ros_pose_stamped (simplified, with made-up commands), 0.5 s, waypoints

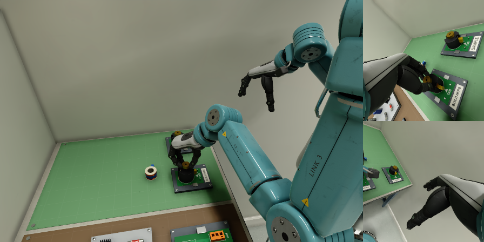R 346 27 1081, 0 0 -100, 100 0 0, 96, tips 15 -12 123, 21 106 124, 4 106 125. L 372 274 925, 0 0 -100, -81 -58 0, 16, tips 16 -29 124, 24 -60 126, 7 -60 125. Base. Camera -52 565 1434, 69 -45 -56, -56 -83 -1
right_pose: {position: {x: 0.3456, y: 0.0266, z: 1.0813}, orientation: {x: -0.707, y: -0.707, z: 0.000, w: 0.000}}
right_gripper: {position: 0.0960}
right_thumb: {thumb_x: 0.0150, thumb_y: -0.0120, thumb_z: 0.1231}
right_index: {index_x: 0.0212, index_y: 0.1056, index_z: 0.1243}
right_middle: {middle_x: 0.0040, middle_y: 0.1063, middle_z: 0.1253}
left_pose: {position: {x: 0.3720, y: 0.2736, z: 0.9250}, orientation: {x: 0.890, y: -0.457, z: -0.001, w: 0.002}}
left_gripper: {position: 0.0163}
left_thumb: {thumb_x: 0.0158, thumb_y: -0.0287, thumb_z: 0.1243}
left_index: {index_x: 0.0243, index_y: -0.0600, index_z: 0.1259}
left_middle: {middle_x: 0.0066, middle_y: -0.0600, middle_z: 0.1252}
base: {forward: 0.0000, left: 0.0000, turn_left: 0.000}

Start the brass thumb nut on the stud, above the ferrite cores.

right_pose: {position: {x: 0.3456, y: 0.0265, z: 1.0818}, orientation: {x: -0.707, y: -0.707, z: 0.000, w: 0.000}}
left_pose: {position: {x: 0.3723, y: 0.2734, z: 0.9212}, orientation: {x: 0.890, y: -0.457, z: -0.001, w: 0.002}}
left_gripper: {position: 0.0006}
left_thumb: {thumb_x: 0.0177, thumb_y: -0.0455, thumb_z: 0.1193}
left_index: {index_x: 0.0222, index_y: -0.0508, index_z: 0.1228}
left_middle: {middle_x: 0.0064, middle_y: -0.0542, middle_z: 0.1225}
base: {forward: 0.0001, left: 0.0000, turn_left: 0.000}
